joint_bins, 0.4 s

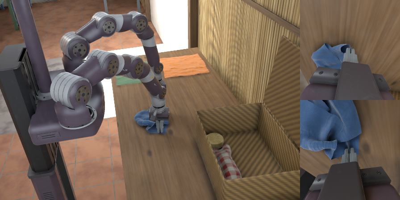R joints -45 81 25 43 0 31 -28, 397 146 18, 0 0 -100, 95 -30 0, 6. L joints 23 68 21 80 -2 12 67, 425 343 50, -1 0 -100, 100 -3 -1, 2. Torso joints 882. Base. Camera 204 -1091 1011, 10 83 -54, 98 -17 -8

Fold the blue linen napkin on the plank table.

138 93 143 155 129 121 97 3 123 113 130 140 129 129 136 2 128 128 128 128
